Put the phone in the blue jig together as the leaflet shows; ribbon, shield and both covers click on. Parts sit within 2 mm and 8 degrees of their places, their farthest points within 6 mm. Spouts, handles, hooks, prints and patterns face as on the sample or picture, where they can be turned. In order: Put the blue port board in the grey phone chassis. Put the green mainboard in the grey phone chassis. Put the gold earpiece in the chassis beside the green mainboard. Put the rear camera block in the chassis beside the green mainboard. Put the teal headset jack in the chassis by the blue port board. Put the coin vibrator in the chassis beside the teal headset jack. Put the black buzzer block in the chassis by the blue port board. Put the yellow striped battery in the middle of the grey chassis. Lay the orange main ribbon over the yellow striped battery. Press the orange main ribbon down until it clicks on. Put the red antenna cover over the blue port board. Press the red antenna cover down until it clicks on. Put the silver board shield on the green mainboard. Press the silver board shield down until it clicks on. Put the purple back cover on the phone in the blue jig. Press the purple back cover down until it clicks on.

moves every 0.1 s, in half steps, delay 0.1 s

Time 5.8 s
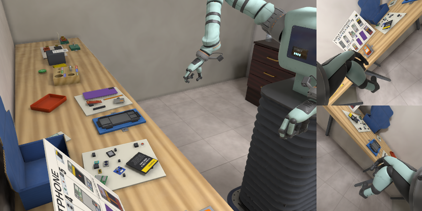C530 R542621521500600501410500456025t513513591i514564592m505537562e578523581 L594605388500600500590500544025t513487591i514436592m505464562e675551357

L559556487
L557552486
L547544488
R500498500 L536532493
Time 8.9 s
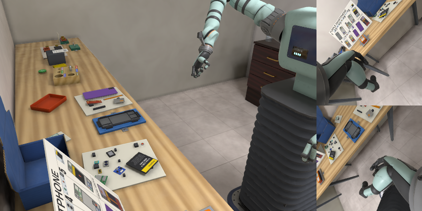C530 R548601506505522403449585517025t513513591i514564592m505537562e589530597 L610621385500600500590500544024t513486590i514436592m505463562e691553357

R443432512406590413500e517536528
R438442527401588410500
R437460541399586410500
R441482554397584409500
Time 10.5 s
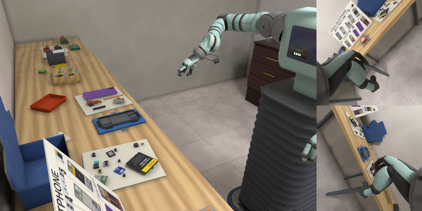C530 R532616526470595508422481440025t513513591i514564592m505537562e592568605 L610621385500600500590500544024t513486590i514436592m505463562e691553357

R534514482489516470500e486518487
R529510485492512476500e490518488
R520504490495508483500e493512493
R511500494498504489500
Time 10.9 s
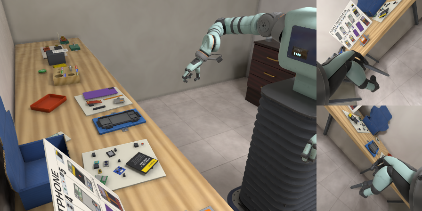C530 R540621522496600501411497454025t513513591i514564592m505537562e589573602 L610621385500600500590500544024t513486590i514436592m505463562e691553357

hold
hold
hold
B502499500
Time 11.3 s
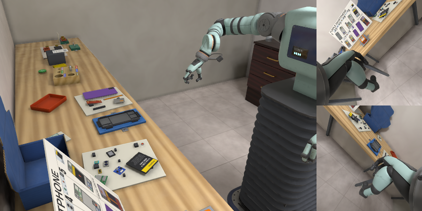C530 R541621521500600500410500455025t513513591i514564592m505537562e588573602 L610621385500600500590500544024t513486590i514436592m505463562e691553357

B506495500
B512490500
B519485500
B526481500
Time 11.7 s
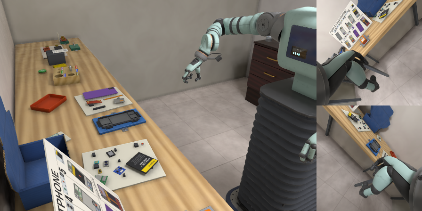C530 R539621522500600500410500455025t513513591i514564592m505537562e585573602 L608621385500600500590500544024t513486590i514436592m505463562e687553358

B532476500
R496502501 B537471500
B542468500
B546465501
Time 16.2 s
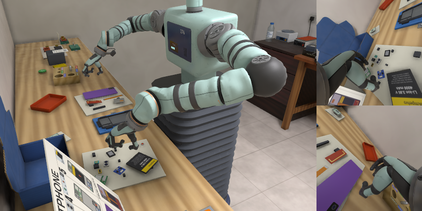C530 R418621545500600500411500455025t513513591i514564592m505537562e465573625 L472626403501600500599499484024t513486590i514436592m505463562e561554380

L489540495500548500500
L496538498499540502500
L500532500499528502500
L501524503499516502500
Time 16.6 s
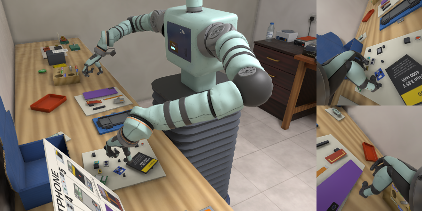C530 R418621545500600500411500455025t513513591i514564592m505537562e465573625 L469635401500600500588500452024t513486590i514436592m505463562e555561381

L503512504500508500500
L504502502
hold
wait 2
L501516498
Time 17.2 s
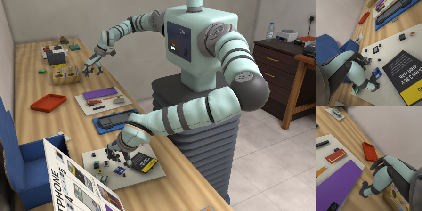C530 R418621545500600500411500455025t513513591i514564592m505537562e465573625 L469638402500600500585500448024t513486590i514436592m505463562e554564381

L500532496
L500534496
L502528496
L502516501
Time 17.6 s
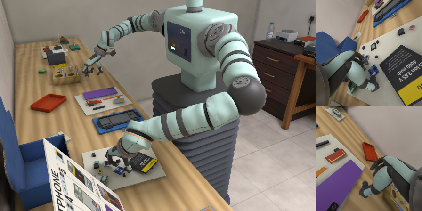C530 R418621545500600500411500455025t513513591i514564592m505537562e465573625 L469643401500600501585500448024t513486590i514436592m505463562e553568381

L502502501497500501500
hold
hold
Lt500498500i500502500
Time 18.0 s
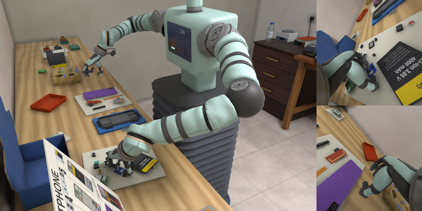C530 R418621545500600500411500455025t513513591i514564592m505537562e465573625 L469645401500600500585500448024t513486590i514436591m505463562e552569382

Lt500496500i500505500
hold
Lt500496500i500505500
Li500504500
Lt500498500i500504500
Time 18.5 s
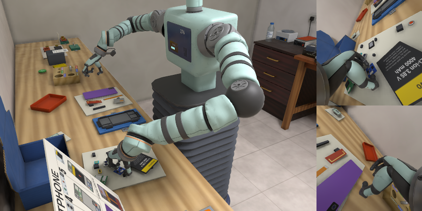C530 R418621545500600500411500455025t513513591i514564592m505537562e465573625 L469646401500600499585500448018t514483590i514440591m505463562e552569382

Lt500497500i500504501
Lt500501500i500501500
Lt500498499i500502499m500500498
Lt500497499i501503499m500500497
Lt500496499
Li501504499m500500497
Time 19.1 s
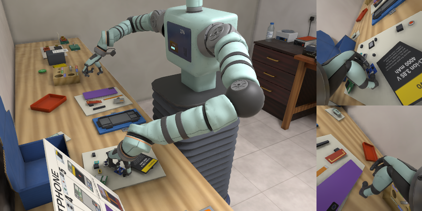C530 R418621545500600500411500455025t513513591i514564592m505537562e465573625 L469645401500600499585500448015t514481591i514443591m505463560e552569382

Lm500500497
hold
Lm500500497
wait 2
L503478504500502500500
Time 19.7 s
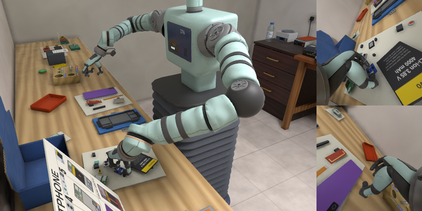C530 R418621545500600500411500455025t513513591i514564592m505537562e465573625 L469645401500600499585500448015t514480591i515442592m505463556e552569382

L503458513500508500500
L503448539500526500500t500498499
L505452570500546500500t500499499i500503499
L505468588500558500500m500500501
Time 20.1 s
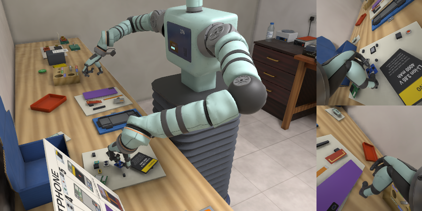C530 R418621545500600500411500455025t513513591i514564592m505537562e465573625 L469639405500600499580500440015t514480591i515442592m505463555e553566381

L505486592503564499500e454512506
L506494590503566499500t500498499
L506498586500566500500i501504499
L506498581500566500500
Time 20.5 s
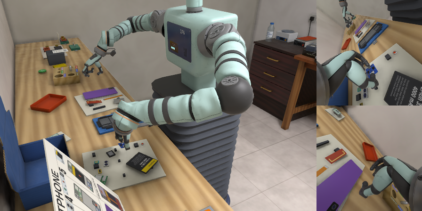C530 R418621545500600500411500455025t513513591i514564592m505537562e465573625 L470635424500600500545500411015t514480591i514442592m505463556e544568382

L505498579501564498500t499499499i500503499
L506496577501564498500
L506496577500564500500m500500501
L506498577500566500500
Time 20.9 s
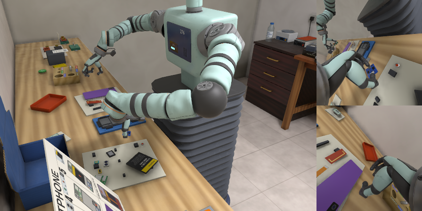C530 R418621545500600500411500455025t513513591i514564592m505537562e465573625 L471635441500600500497500400015t514480591i514442592m505463556e530573387

L507498580500566500500
L506496581500564500500
L505498583500564500500
L506498586500562500500t500498499
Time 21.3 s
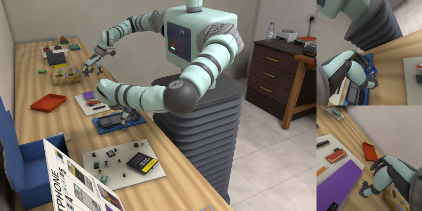C530 R418621545500600500411500455025t513513591i514564592m505537562e465573625 L472635459500600500449500414015t514480591i514442592m505463557e514576397

L509498585500556500500i501504498
L509502576500548500500m500500499
L506508564500538500500t500497499i501505498m500500498
L505516543500526500500
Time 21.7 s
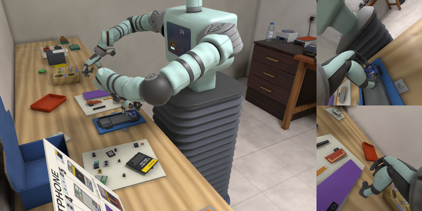C530 R418621545500600500411500455025t513513591i514564592m505537562e465573625 L473636477500600500417500444015t514480591i514442592m505463557e498577413

L504520524502514501500
L504512509502506501500t500498499
Lt500499499i500503499
L503498499m500500501
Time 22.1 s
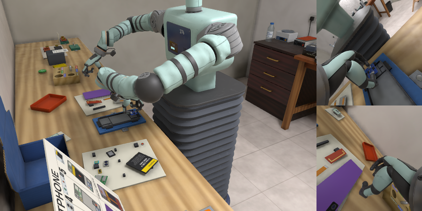C530 R418621545500600500411500455025t513513591i514564592m505537562e465573625 L473639484500600500411500455015t514480591i514443591m505463555e495580420

hold
Lm500500502
hold
hold
hold
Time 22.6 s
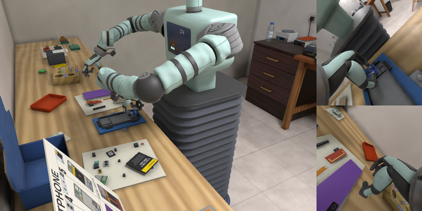C530 R418621545500600500411500455025t513513591i514564592m505537562e465573625 L473639484500600500411500455015t514481591i514443592m505463557e494580420

hold
hold
L502498496
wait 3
L503502499489500495500
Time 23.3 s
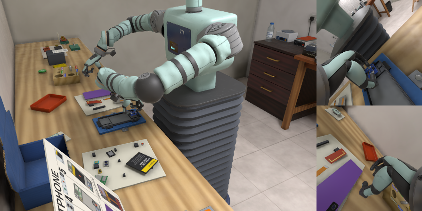C530 R418621545500600500411500455025t513513591i514564592m505537562e465573625 L473639483500600500411500455015t514481591i514443592m505463557e495580420

L500508500479502489500
L500510500482502491500
L502510501488500496500
hold
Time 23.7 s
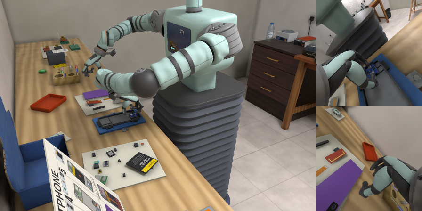C530 R418621545500600500411500455025t513513591i514564592m505537562e465573625 L473642483506599489410500456015t514481591i514443592m505463557e491578425

hold
Lt500499500i500501500
Lt500501500i500499500
L501498498t500502500i500498500
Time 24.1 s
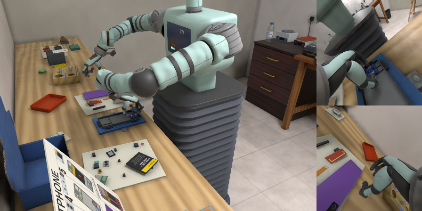C530 R418621545500600500411500455025t513513591i514564592m505537562e465573625 L473642483506599487410500456015t514481591i514443592m505463557e491578426

Lt500503500i500497500
L503498499
Li500497500
hold
Li499498501
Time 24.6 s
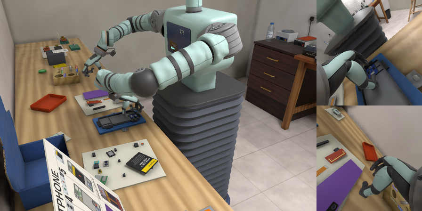C530 R418621545500600500411500455025t513513591i514564592m505537562e465573625 L473642483506599487410500456019t514483591i514440591m505463557e491578426

Lm500500501
Lm500500503
Lm500500504
Li500500499
L503494499t500499499m500500502
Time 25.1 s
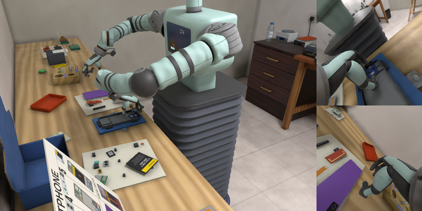C530 R418621545500600500411500455025t513513591i514564592m505537562e465573625 L473642483506599487410500456020t514484591i514438592m505463560e491578426

L501478494m500500502
L500462482500494500500
L495462453502474501500e517470448
L489470423504456502500t499503500i499497500
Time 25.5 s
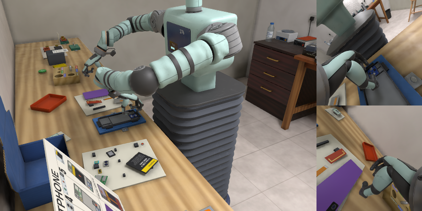C530 R418621545500600500411500455025t513513591i514564592m505537562e465573625 L473638481506599487411499454020t514483590i514438591m505463562e491576424

L485482410504444502500t498507500i499494500
L485492410504438502500
L487498413502436501500
L488498420501436503500t500502500
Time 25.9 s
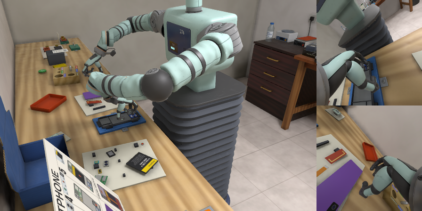C530 R418621545500600500411500455025t513513591i514564592m505537562e465573625 L469634463509599493436500423027t513488590i513433591m505463563e502572406

L490498426501436503500i500499500
L490498426501436503500
L489498428500436504500
L490496430500436504500e563488462
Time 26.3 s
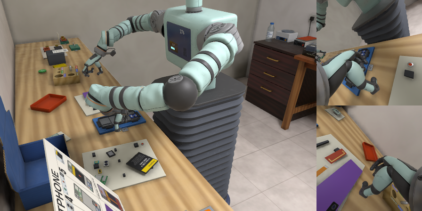C530 R418621545500600500411500455025t513513591i514564592m505537562e465573626 L466634446509600498480500402029t512490591i513432591m505463563e517572393

L490498430500436504500e561484468
L489498432500436504500
L489496432497436505500
L490498430497436505500
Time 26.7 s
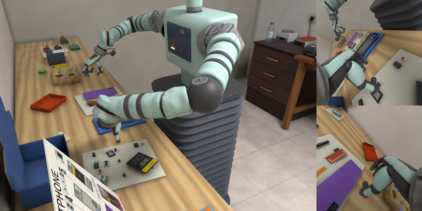C530 R418621545500600500411500455025t513513591i514564592m505537562e465573626 L463634431507600502529500404030t512490591i513432591m505463563e531569386

L490498430498438504500
L489498428498436504500
L488498425496436503500
L489498423496436503500e521470493
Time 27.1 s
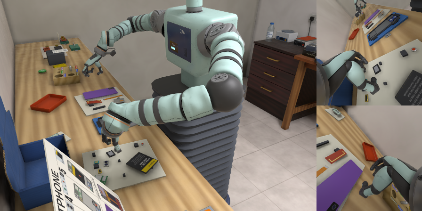C530 R418621545500600500411500455025t513513591i514564592m505537562e465573625 L461634415503600503571500430030t512490591i513432591m505463563e541565383

L488496420496438503500
L487496422496442503500
L487500427496452503500
L489502437497462501500
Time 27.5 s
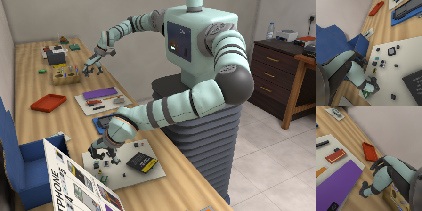C530 R418621545500600500411500455025t513513591i514564592m505537562e465573625 L458634398501600502595500469030t512490591i513432591m505463563e545560381

L492506453497472501500
L496510469497482501500
L501506485
L502500496498498499500
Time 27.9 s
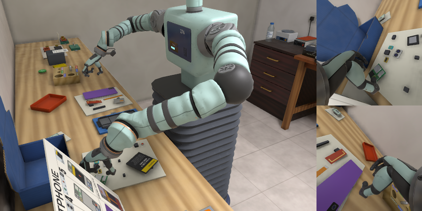C530 R418621545500600500411500455025t513513591i514564592m505537562e465573625 L455636387500600501600500491030t512490591i513432591m505463563e544560382

hold
hold
hold
hold
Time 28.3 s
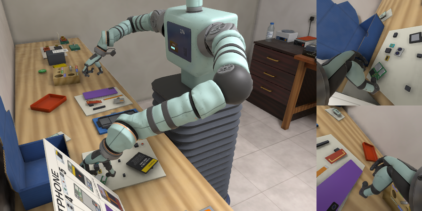C530 R418621545500600500411500455025t513513591i514564592m505537562e465573625 L455637386500600500600500492030t512490591i513432591m505463563e544560382

hold
L501498503
L500498504
hold
L502496501
hold
L502500501
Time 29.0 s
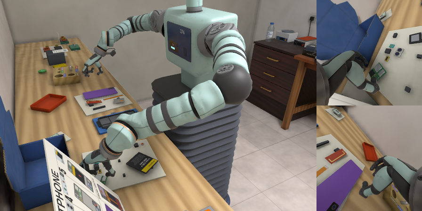C530 R418621545500600500411500455025t513513591i514564592m505537562e465573625 L455637387500600500600500492030t512490591i513432591m505463563e544560382

L501512503
L501526503
L504528502
L504522502
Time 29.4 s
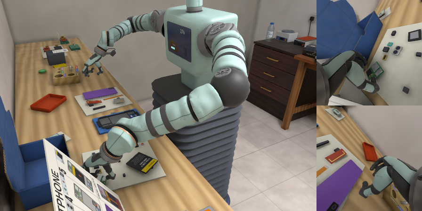C530 R418621545500600500411500455025t513513591i514564592m505537562e465573625 L455641387500600500600500492030t512490591i513432591m505463563e543562382

L501512503
L502502501500502500500
hold
hold
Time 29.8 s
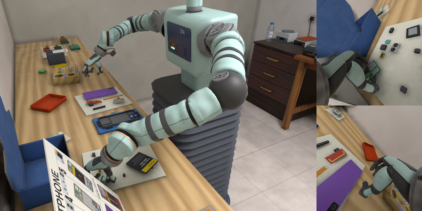C530 R418621545500600500411500455025t513513591i514564592m505537562e465573625 L455644387500600500600500491030t512490591i513432591m505463563e542564382

hold
Lt501495500i500505500
hold
Li501505500
Lt501497500i501505500
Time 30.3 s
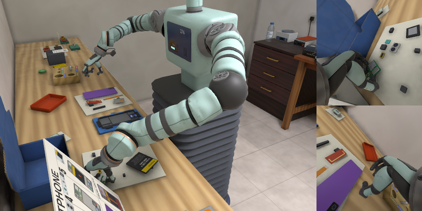C530 R418621545500600500411500455025t513513591i514564592m505537562e465573625 L455644387500600500600500491024t513486591i513436591m505463563e542564382

Lt500502500i500501500
Lt500500499i500502500m500500499
Lt500498499i500503499m500500497
hold
Lt500496500i501504499m500500497
Lm500500497
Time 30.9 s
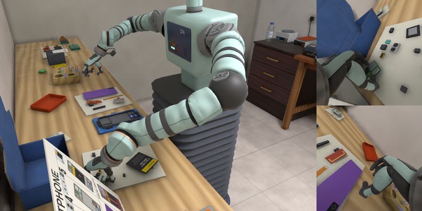C530 R418621545500600500411500455025t513513591i514564592m505537562e465573625 L455643387500600500600500491023t514486590i514438591m505463560e542564382

hold
Lm500500497
hold
hold
L502480505m500500498
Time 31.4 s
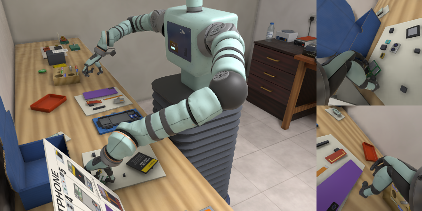C530 R418621545500600500411500455025t513513591i514564592m505537562e465573625 L455643387500600500600500491022t513485591i514438591m505463556e542564382

L499462515499498502500
L496458545499494502500
L491464576500488500500
L489478598501484498500
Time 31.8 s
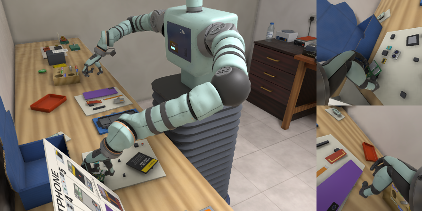C530 R418621545500600500411500455025t513513591i514564592m505537562e465573625 L454638392500600499600500493022t513485591i514438591m505463554e543561382

L487490607502482501500
L485496611502478501500
L487496612502476501500
L487496612502476501500e435536528
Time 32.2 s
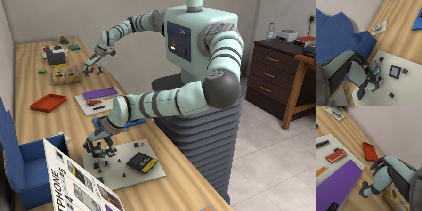C530 R418621545500600500411500455025t513513591i514564592m505537562e465573625 L451635414500600500600500507022t513485591i514438591m505463554e537565384

L487496612500476500500
L487498612500476500500
L486496609500476500500
L488496610500478500500
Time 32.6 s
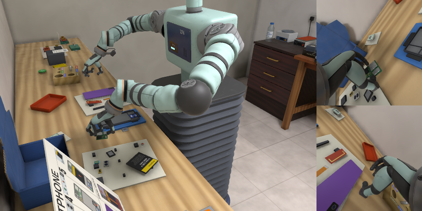C530 R418621545500600500411500455025t513513591i514564592m505537562e465573625 L448635439500600500597500525022t513485591i514438591m505463554e521574392

L488498610499480502500
L489502602499482502500e428526581
L490506591500484500500e440520580
L494516566500488500500e462522562
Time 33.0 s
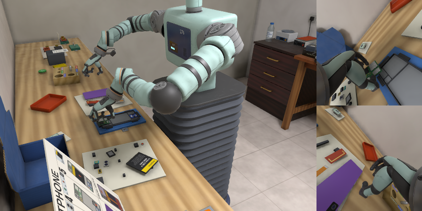C530 R418621545500600500411500455025t513513591i514564592m505537562e465573625 L445635462500600500592500539022t513485591i514438591m505463554e504581408

L499522538
L502516514502498501500
hold
hold
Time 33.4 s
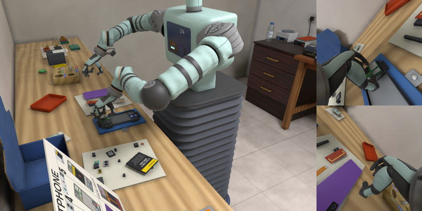C530 R418621545500600500411500455025t513513591i514564592m505537562e465573625 L443639473500600500589500545022t513485591i514438591m505463554e499585417

hold
hold
hold
hold
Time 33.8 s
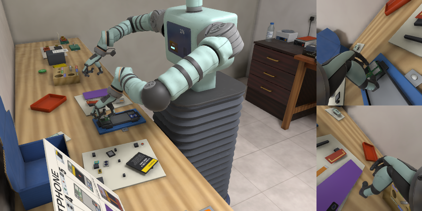C530 R418621545500600500411500455025t513513591i514564592m505537562e465573625 L443640472500600500589500545022t513485591i514438591m505463554e499585417

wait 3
L504498497
hold
L504496497
hold
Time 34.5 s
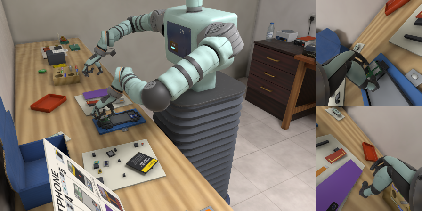C530 R418621545500600500411500455025t513513591i514564592m505537562e465573625 L443640472500600500589500545022t513485591i514438591m505463554e500585417

hold
L502500501509500504500
L504504502518500509500
L504506500516500508500t501497499m500499500
